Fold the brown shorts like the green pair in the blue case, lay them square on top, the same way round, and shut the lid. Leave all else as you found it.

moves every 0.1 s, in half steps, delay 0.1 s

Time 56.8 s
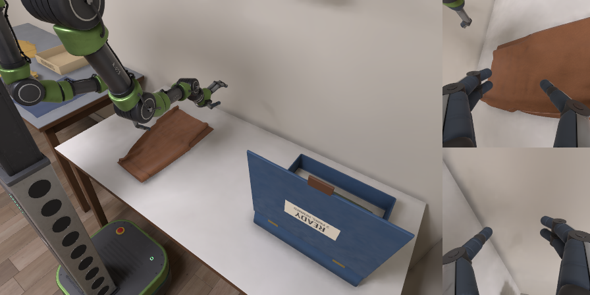C542 R498689552565524572518403516081t500450646i512548647m488548647e431631440 L420708527579561510457566439080t500549646i512452647m488452647e326637473

R471500508480460473500 L512494510531534493500
R469502507480460473500 L512494508531534493500
R466504505479458476500 L511496506531534493500
R464508503479458476500 L509498504529536494500
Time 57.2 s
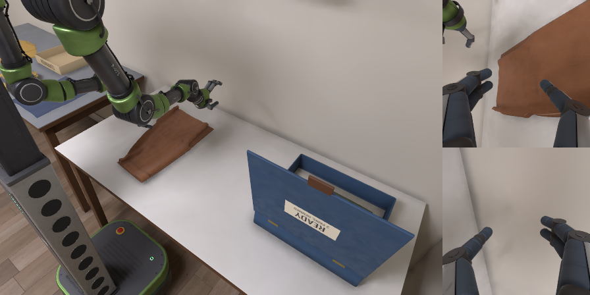C542 R494689553553524581502404528081t500450646i512548647m488548647e430631438 L422708528582557505451575457080t500549646i512452647m488452647e327637474

R464508501479460476500 L509498504528534496500
R473506499486472482500 L505498503522526497500
R484502499492484489500 L504498501
hold
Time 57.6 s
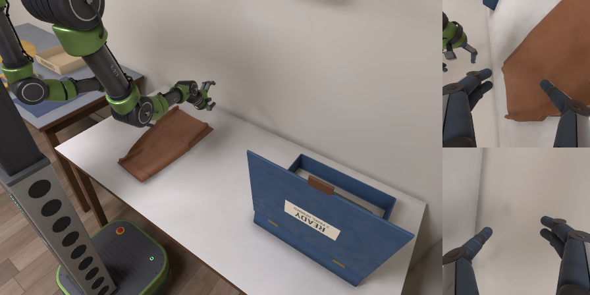C542 R489690554541527587487407535081t500450646i512548647m488548647e430632437 L423708529584555499447581475080t500549646i512452647m488452647e328637475

hold
hold
hold
R487504499494486491500 L502498500508512498500
R477508497488474484500 L504498499518522498500
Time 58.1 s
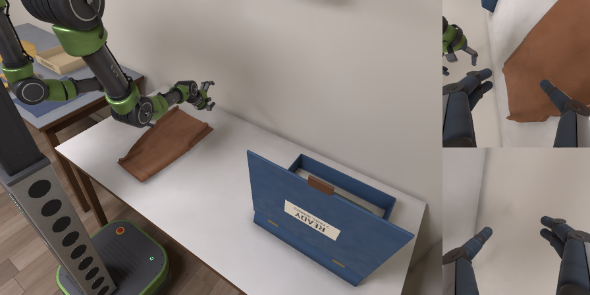C542 R489691554539528588484408536081t500450646i512548647m488548647e430632436 L423708529584554499447581477080t500549646i512452647m488452647e328637475

R466512495483462477500 L506500499524532499500
R462514494481458475500 L506502499528536498500
R458516492478458474500 L504502497529538500500
R457518491478458474500 L504504497531540500500
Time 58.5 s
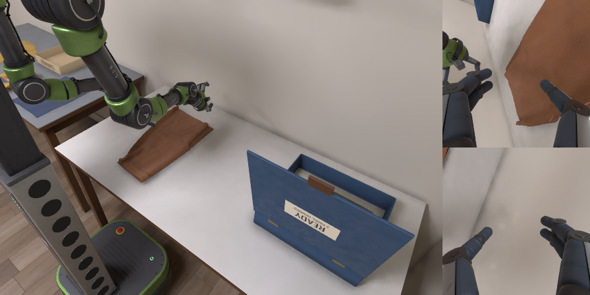C542 R483693553524533591465415540081t500450646i512548647m488548647e429633435 L424708529584554491445584498080t500549646i512452647m488452647e329637476

R457518489478458474500 L502504498529540502500
R458518486479458476500 L502506498529540502500
R458520484479458476500 L500506498529540502500
R459522482479458476500 L499508496529540502500
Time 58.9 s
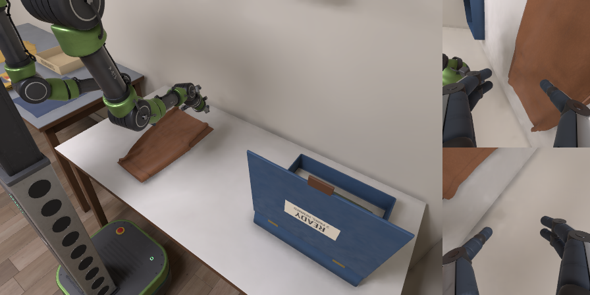C542 R475697552507543590443427539081t500450646i512548647m488548647e428633433 L424709528580558481448581526080t500549646i512452647m488452647e330637477

R459522480479458476500 L497508496529540504500
R461522478479458476500 L497508496527540504500
R462522475479458476500 L496508499528542506500
R464522475478458474500 L496510499528542506500
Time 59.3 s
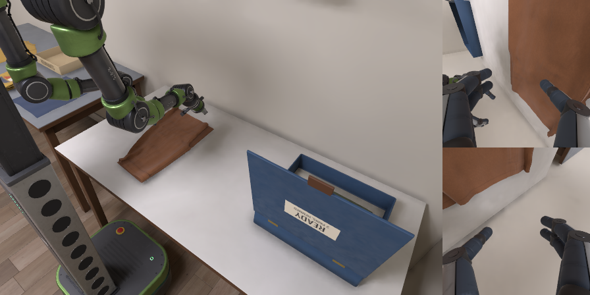C542 R469700549494552585428438533081t500450646i512548647m488548647e427634431 L424710528574562474453575546080t500549646i512452647m488452647e331637478

R466522472479458476500 L494510499528542506500
R465522470479460476500 L494510499528540506500
R467522470479460476500 L492510502526540507500
R469522468479460476500 L492510502526540509500
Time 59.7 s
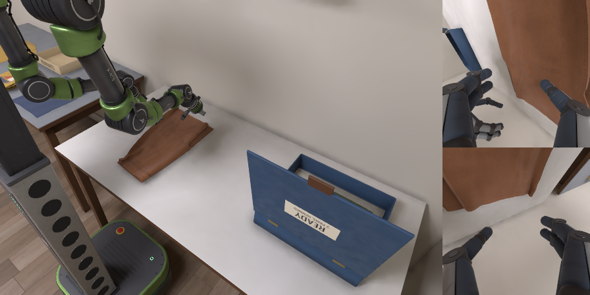C542 R463705544483564575414454520081t500450646i512548647m488548647e426634430 L423713528564570467465564568080t500549646i512452647m488452647e332637479

R471520469479460476500 L492510502526540509500
R473520467479460478500 L493510504526538509500
R475520466479460478500 L493510504526538509500
R477520466481462477500 L491510506524538509500
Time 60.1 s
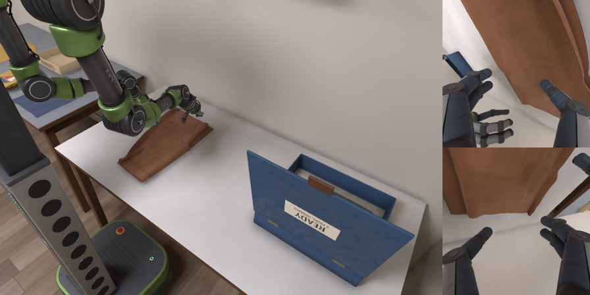C542 R459708539477573564407465507081t500450646i512548647m488548647e425635428 L422714529555576465476554581080t500549646i512452647m488452647e333637480

R479520466481462477500 L491508506524538509500
R481518465481462477500 L491508508525538511500
R482516465481464479500 L491508508525538511500
R485514466481464479500 L492508510525536511500
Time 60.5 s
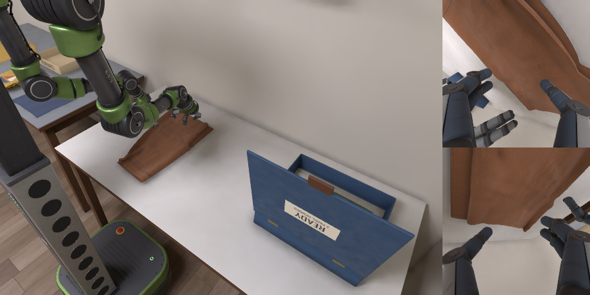C542 R456711534475582551403476490081t500450646i512548647m488548647e424635427 L420716530543584466492541591080t500549646i512452647m488452647e334637480

R487514466481464479500 L492506510523536512500
R487514466481464479500 L492506512523534512500
R489512468481466479500 L494504511523534512500
R491512467483466479500 L494504511523534512500
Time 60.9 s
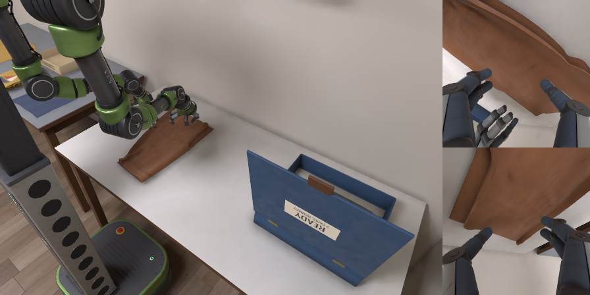C542 R454714529476590537405485474081t500450646i512548647m488548647e423635426 L419717532531590470507530595080t500549646i512452647m488452647e335637481

R492510469484468481500 L495502513522532510500
R493508469484468481500 L495502513522532510500
R494506473484468481500 L495500513520530510500
R496506472484468481500 L497500513521530512500
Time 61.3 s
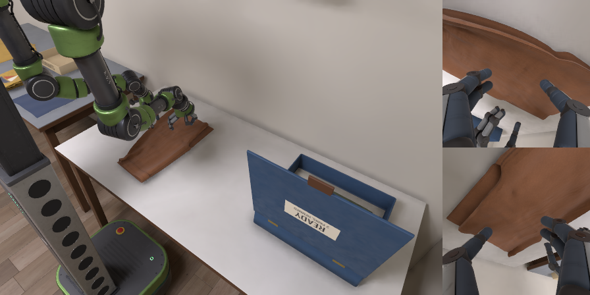C542 R453716524480595525409492458081t500450646i512548647m488548647e422636424 L418718534521595476523519595080t500549646i512452647m488452647e336637481

R497506474486470482500 L497500513519530512500
R499506474486472482500 L497500515519528510500
R499504476487472484500 L499498515519528510500
R499504476487474484500 L499498515519526510500
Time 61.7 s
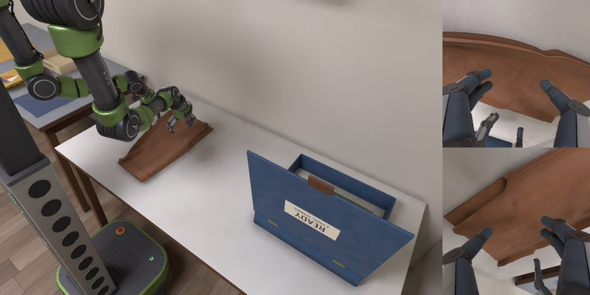C542 R453717520486598514417497445081t500450646i512548647m488548647e421636423 L417718537512598483537511592080t500549646i512452647m488452647e337637482

R499502478487474484500 L499496515519526510500
R500502480487476484500 L499496515518524508500
R500500482489476486500 L500496512516522509500
R500500482489478486500 L500496512516522509500
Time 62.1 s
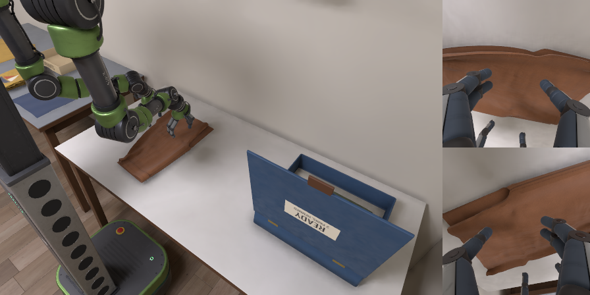C542 R454717516493600506425499434081t500450646i512548647m488548647e421636422 L417718540505600492548505587080t500549646i512452647m488452647e337637482

R501500484489478488500 L502494512516520509500
R501500485491480488500 L502494510514520507500
R502498489494486491500 L502496508509514506500
hold
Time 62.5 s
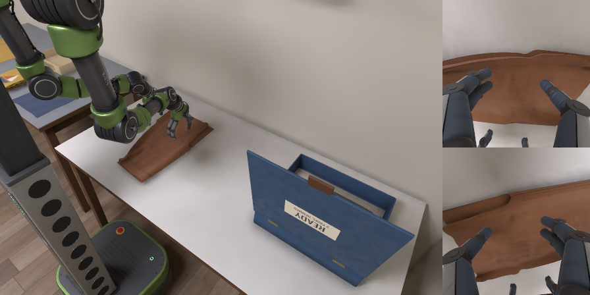C542 R454717514499600500432500426081t500450646i512548647m488548647e420636421 L418717542500600499557501582080t500549646i512452647m488452647e338637482

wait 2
L498498498
hold
R498500498 L498500498
R498508498 L500508498
R498518498500498500500 L499516496
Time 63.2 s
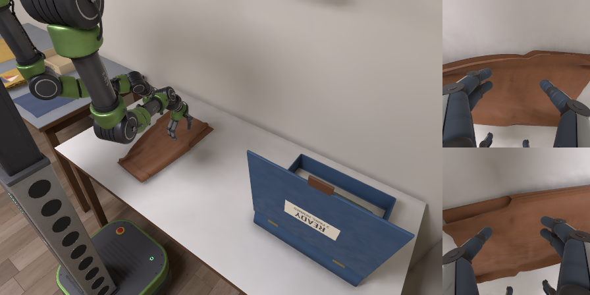C542 R454717514500600500433500426081t500450646i512548647m488548647e420636421 L418717542500600500558501581080t500549646i512452647m488452647e338637483

R496528499 L501526496
R496536499 L501534496502500500500
R496540501 L502540498
R496542501500498500500 L501542496
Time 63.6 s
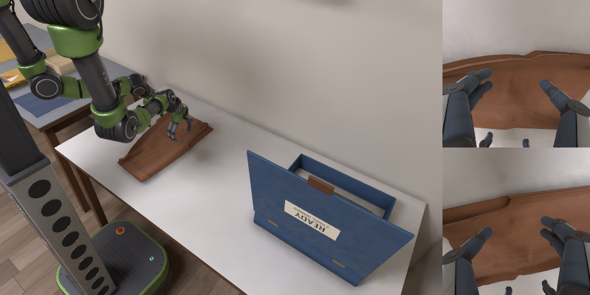C542 R454722514500600500434500425081t500450646i512548647m488548647e421636423 L418722542500600500558500581080t500549646i512452647m488452647e340636483

R494542501 L501542496
R494542501 L501542496
R494538501 L501538496500500498500
R496532501 L501532496
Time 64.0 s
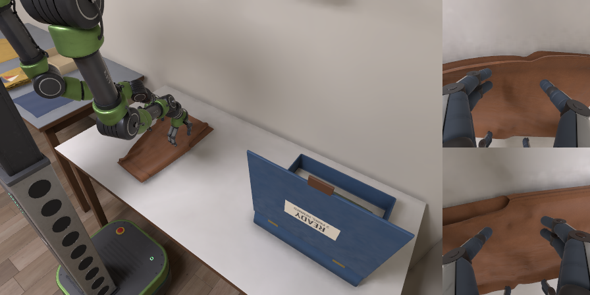C542 R453729514500600499434500425081t500450646i512548647m488548647e421635426 L418729541500600500558500581080t500549646i512452647m488452647e342636485

L502520498
R498510498 L500510498
hold
hold
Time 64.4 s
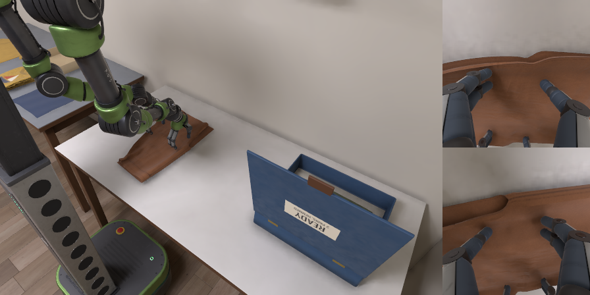C542 R453732514500600499434500424081t500450646i512548647m488548647e422635428 L419732541500600500558500581080t500549646i512452647m488452647e343636486

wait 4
R500500500
hold
hold
hold
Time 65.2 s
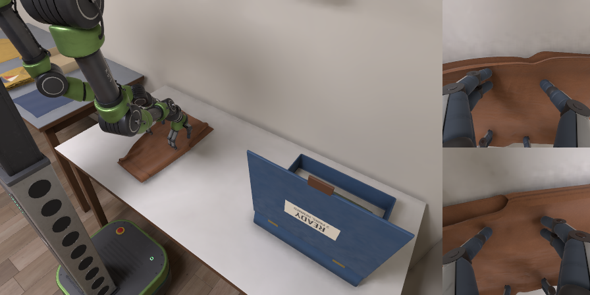C542 R453732515500600500434500424081t500450646i512548647m488548647e422635428 L418732541500600500558500581080t500549646i512452647m488452647e343636486

R500500500 L500500498
R500504500 L500504498
R500508498 L500510498
R500512498 L500512498
R500510498 L500512498
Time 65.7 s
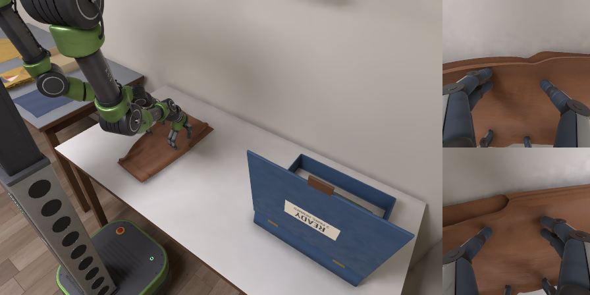C542 R453734515500600500434500424081t500450646i512548647m488548647e422635429 L418733541500600500558500581080t500549646i512452647m488452647e344636486

R500510498 L500508498
R500508498 L498508498
L498508498
Lm500499500
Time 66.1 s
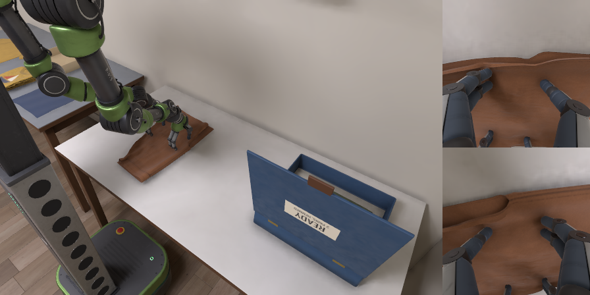C542 R453734515500600499434500424081t500451646i512549647m488548647e422634430 L418734541500600500558500581080t500549646i512452647m488452647e345635487

L500504500
Ri500499500 Li500500499
L498504498m500499500
R497502496m500499500
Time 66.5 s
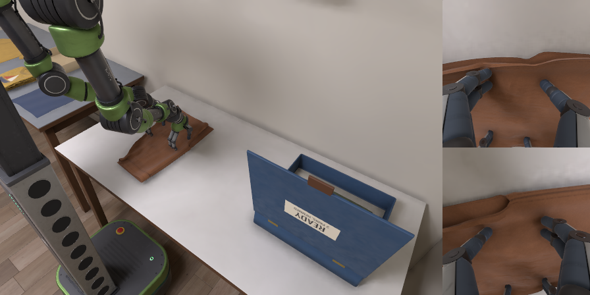C542 R453734515500600499434499424081t500451646i512549646m488549647e423634430 L419734541500600500558500581081t500549646i512451646m488452647e345635487

Lt500500499
L498504498i500500501
hold
Lt500501500
hold
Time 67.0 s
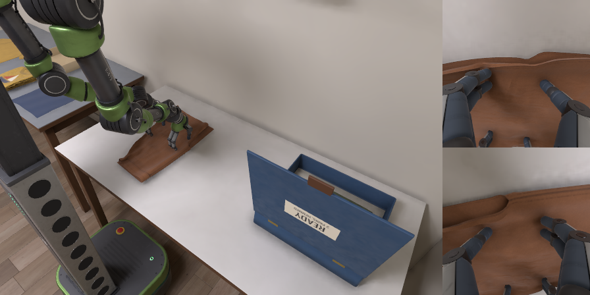C542 R453734515500600499434499424080t500451645i512548646m488548646e422634430 L419734541500600500558500581081t500549645i512451647m488451646e345635487

R500504498t500501500
Li500501501
hold
Rt500504500i500495500m500496500 Lt500495500i500505500m500504500
Rt500505500m500495500 Lt500494500m500505500
Rt500505500 Lt500494500m500505500
R500502498t500505500i500494500m500494500 Lt500494500i500505500m500506500
Rt500505500 Lt500494500i500506500
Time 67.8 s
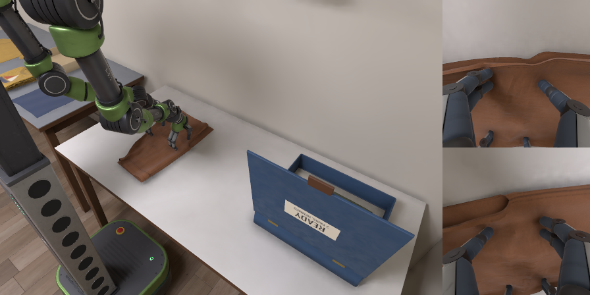C542 R453734515500600499434499424075t500454645i512546646m488546646e422634430 L419734541500600500558500581074t500545645i512453646m488454646e345635487

R500504498t500505500i500494500m500495500 Lt500494500m500506500
Rt500505500i500495500m500494500 L498506498t500495501i500506501
Rt500505500i500495500 Lt500495501m500505501
Rt500505500i500495500m500495500 L498504498t500495500i500505500m500505500
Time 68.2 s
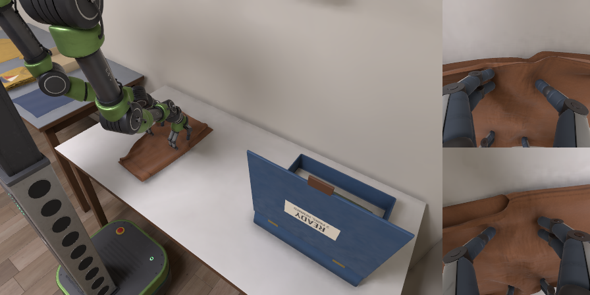C542 R453734515500600499434500424067t500458645i512542646m488542646e422634430 L419734541500600500558500581065t500540646i512457646m488458646e345635487

Rt500505500i500495500m500495500 Lt500495500i500505500m500505500
Rt500505500i500495500m500495500 Lt500495500i500505500m500505500
Rt500505500i500495500m500495500 Lt500495500i500505500m500505500
Rt500505500i500495500m500495500 Lt500495500m500505500
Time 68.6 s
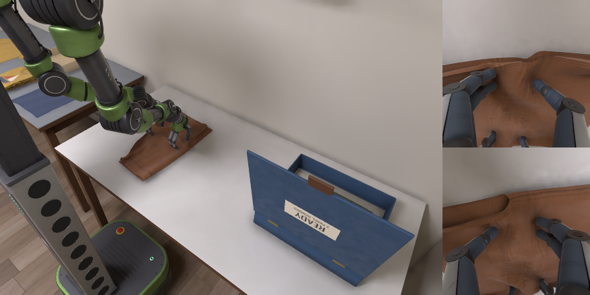C542 R453734515500600500434500424061t500461645i512540646m488540646e422634430 L419734541500600500558500581059t500536646i512459646m488460646e345635487

Rt500505500 Lt500495500i500505500m500505500
R499502496t500505500i500495500m500495500 Lt500495500i500505501
Rt500505500i500500501m500500501 Lt500495500m500505501
R500504498t500505500 Lt500495499i500505500m500505500
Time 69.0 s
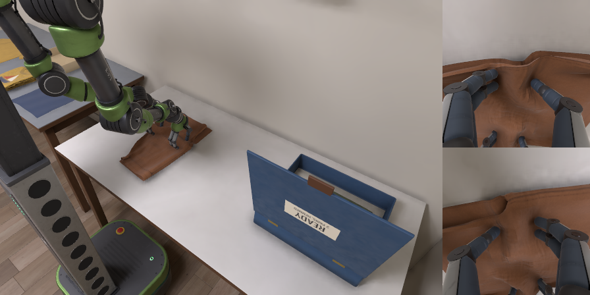C542 R453734515500600500434500424056t500465645i512538646m488538646e422634430 L419734541500600500558500581053t500532646i512462647m488463646e345635487

Rt500505500 Lt500494500m500505500
Rt500505500 L498504498i500505500m500505500
Rt500505500 Lt500495500i500505500m500505500
Rt500505500 Lt500494500i500505500m500505500
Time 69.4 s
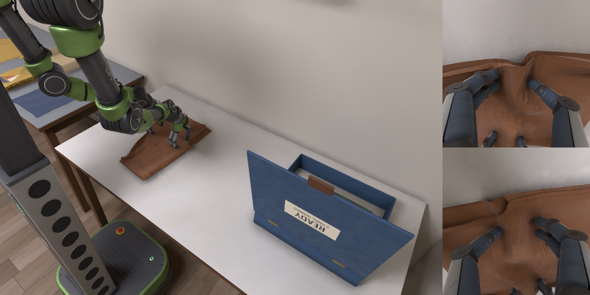C542 R453734515500600500434500424053t500469646i512539647m488539647e423634430 L419734541500600500558500581046t500528646i512465646m488466647e345635487

Rt500505500 Li500505500m500505500
R497504496t500505500 Lt500494500i500505500m500505500
Rt500505500 Lt500494500i500505500m500505500
Rt500505500 Lt500494500i500505500m500505500
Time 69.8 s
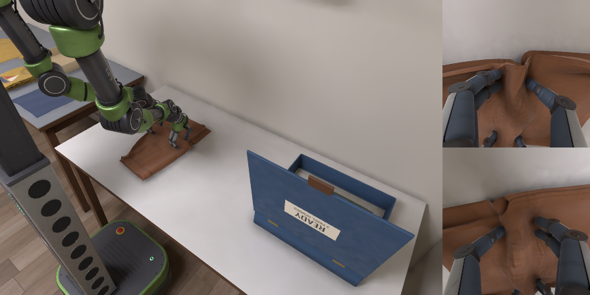C542 R453734515500600500435500424048t500473646i512539647m488539647e422634430 L419734541500600500558500581037t500523646i512468646m488469647e345635487

Rt500505500 Lt500494500i500505500m500505500
Rt500505500 Lt500494500i500505500m500505500
Rt500506500 Lt500494500i500505500m500505500
Rt500506500 Lt500494499i500505500m500505500
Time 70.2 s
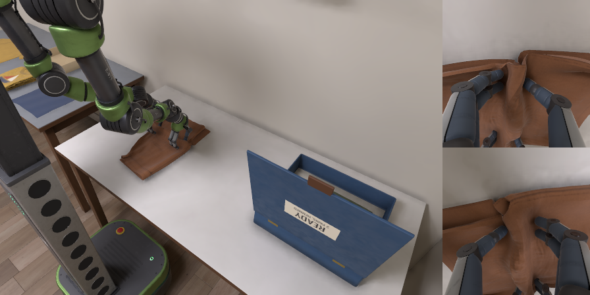C542 R453734515500600500435500424043t500478646i512539647m488539647e422634430 L419734541500600500558500581026t500516646i512472647m488473647e345635487

Rt500506500 Lt500493499i500505500m500505500
Rt500506500 Li500505500m500505500
Rt500506500 Lt500495500i500505500m500505500
Rt500506500 Lt500495500i500505500m500506500
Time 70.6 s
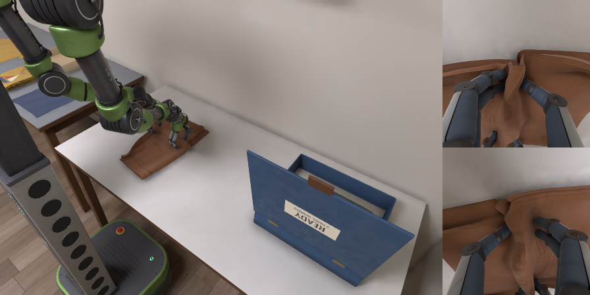C542 R453734515500600500435500424037t500484646i512539647m488539647e422634430 L419734541500600500558500581018t500511646i512475647m488476647e345635487

Rt500506500 Lt500495500i500505500m500506500
Rt500506500 Lt500494500i500505500m500506500
Rt500507500 Lt500494500i500506500m500506500
Rt500507500 Lt500498499m500507499
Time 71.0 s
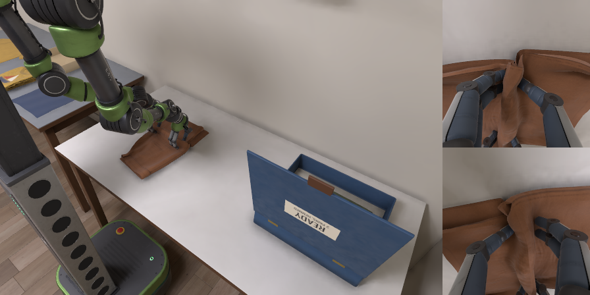C542 R453734515500600500435500424032t500490646i512539647m488539647e422634430 L419734541500600500558500581012t500507647i512477647m488479647e345635487

Rt500507499 L498504498i500507499m500507499
Rt500507499 Lt500500499i500507499m500507499
Rt500506497i500495499m500495499 Li500507499m500507499
Rt500513493i500488498m500488498 L498504500m500502499
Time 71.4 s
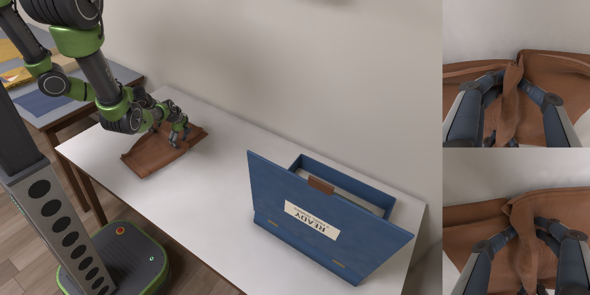C542 R453734515500600500435500424024t500497645i512538647m488538647e422634430 L419734541500600500558500581010t500508646i512480647m488483647e345635486

Rt500519488i500481497m500481497 Li500506499
Rt500518489i500481497m500482497 Lt500494497i500505498m500506498
Rt500513492i500484497m500485497 Lt500486493i500511496m500513496
Rt500512494m500486497 Lt500479488i500517493m500519493
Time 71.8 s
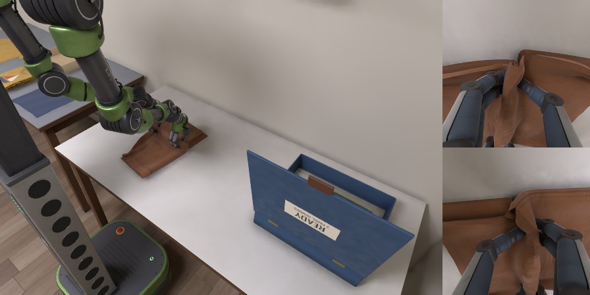C542 R453735515500600499434499424004t500507639i512528645m488528645e422634430 L419734541500600500558500581007t500507645i512482647m488484647e345635487

R502504498t500512493i500486497 Lt500478487i500519492m500519492
Ri500485497m500486497 Lt500479488i500518493
R500504498m500485496
L498504500
Ri500485496
L498506500
hold
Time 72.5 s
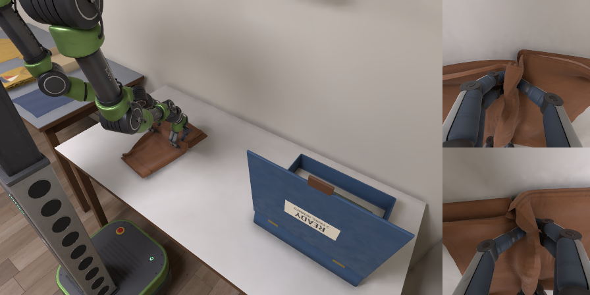C542 R453735515500600499434499425004t500507640i512528646m488529645e422634430 L419734541500600500558500581005t500505644i512483646m488485646e345635487

hold
L498504500
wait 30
R500498498502498500500 L498500498
R500492498 L498494500500502502500
R500482498 L498486500
R500474498498500502500 L498476500498502502500
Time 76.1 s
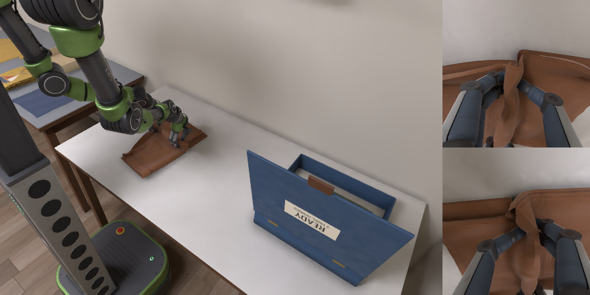C542 R453734515500600500435499424004t500507640i512528646m488528645e422635429 L419734541500600500559500581005t500505644i512483646m488485646e345636486

R499468496496500503500 L498468498496500503500
R500462498495500503500 L498462498495500503500
R500456498495500505500 L498456498493500506500
R500450500493500506500 L498452500493500506500
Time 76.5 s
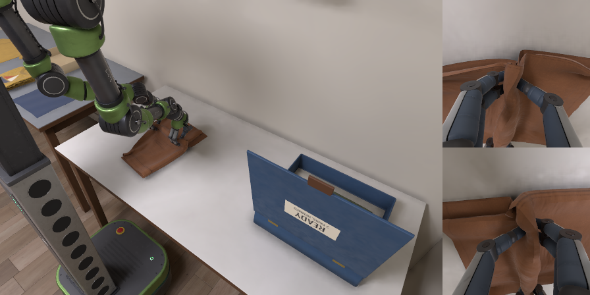C542 R453729515498600498435497424004t500507640i512528646m488528645e422635427 L419729541498600498559503581004t500505644i512483646m488485646e343636486

R500448500491500508500 L500448500491500508500
R500448500489500508500 L500448500489500508500
R500448500489500508500 L500448500489502508500
R500446500488500509500 L500446500489502508500
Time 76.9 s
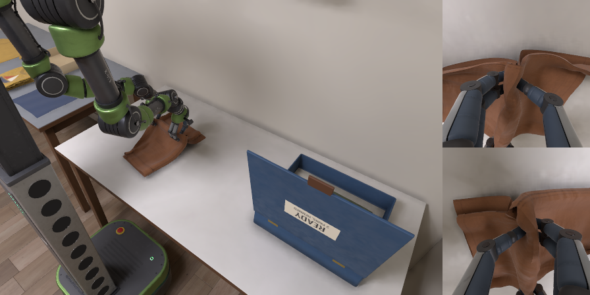C542 R453721515494600493435490425004t500507640i512528646m488528645e422635427 L419721541494600492559510580004t500505644i512483646m488485646e343636486

R500446500488502509500 L500446500488502509500
R500444500488502509500 L500446500488500511500
R502446500488502509500 L500446500488500511500
R502446500486500509500 L500446500486500511500
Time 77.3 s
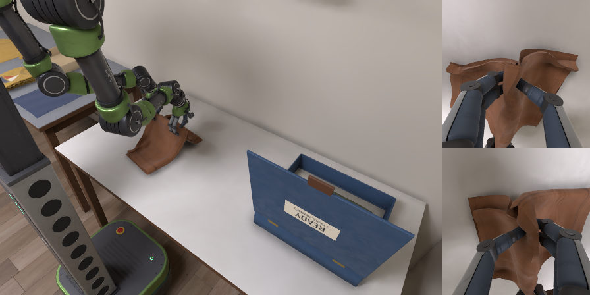C542 R453713515489599487435483426004t500508640i512528646m488529645e423635429 L419713541490599487559517579004t500505644i512483646m488485646e345635487

R502446500486500511500 L500444500486500511500
R500448500486502511500 L500446502486502511500
R500460500489502508500 L500460500489500508500
R500476498
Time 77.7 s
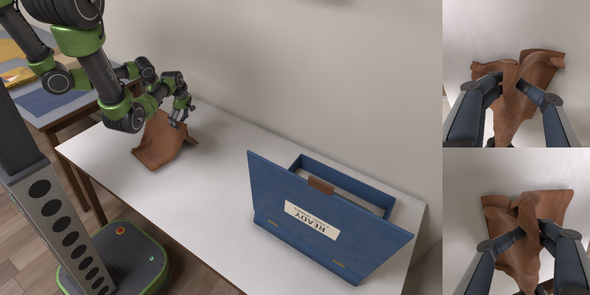C542 R453705515484597480436475428003t500508640i512528646m488529646e424634432 L419705541484597480558526578004t500505644i512482646m488485646e348635490

hold
R500494498
hold
hold
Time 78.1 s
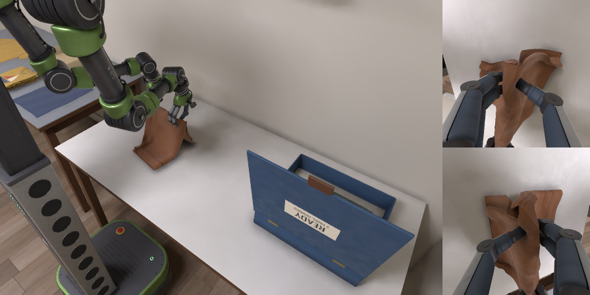C542 R453703515483596478436472429003t500508640i512528646m488529646e425634433 L419703541483596478557528577004t500505644i512482646m488485646e348634490

hold
hold
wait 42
R502478500493500504500 L502478500493502506500
R504458501486500509500 L506460501486502509500
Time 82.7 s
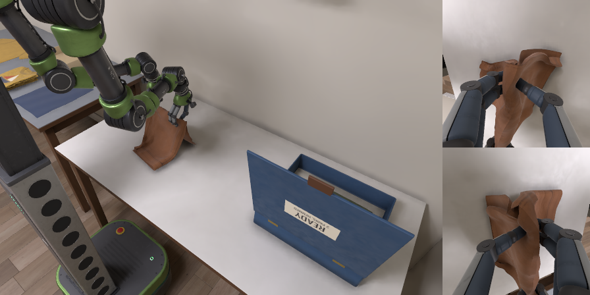C542 R453702515482596477436470429003t500508640i512528646m488529646e425634433 L419702541481595476557530577004t500505644i512482646m488485646e349634490

R509444502480502512500 L511444502481502514500
R511442504479502515500 L513442503479500515500
R513440503477504515500 L515440503477500517500
R513440503477504515500 L515442503477500517500
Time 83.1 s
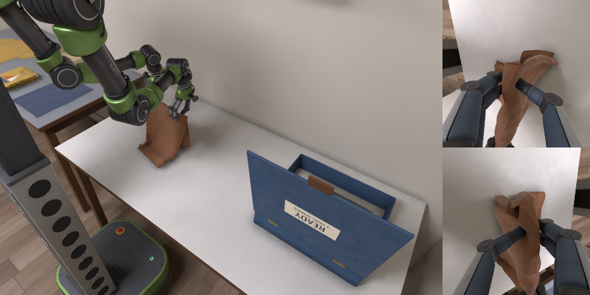C542 R455695515475591468437460433003t500508640i512528646m488529646e428631440 L421695542475591467555541573004t500504644i512482646m488485646e355632495

R515440501477504515500 L515442501477502517500
R517442503477504515500 L515442503477502517500
R517442503475504517500 L517442503477500517500t500481489
R519442502475504515500 L517442503477500517500
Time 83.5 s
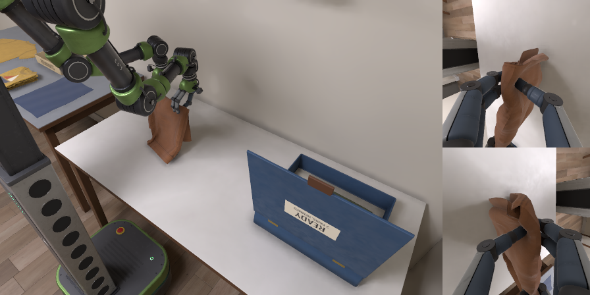C542 R457684516466583456440445442003t500508639i512529646m488529646e432627448 L423685542466583455550556566004t500504643i512482647m488484647e363628502

R519444502477504515500 L519444502479500517500
R519446502477502515500 L519444502481500516500
R518446500478502513500 L518446500482500514500
R520446500478502513500 L520446500482500514500
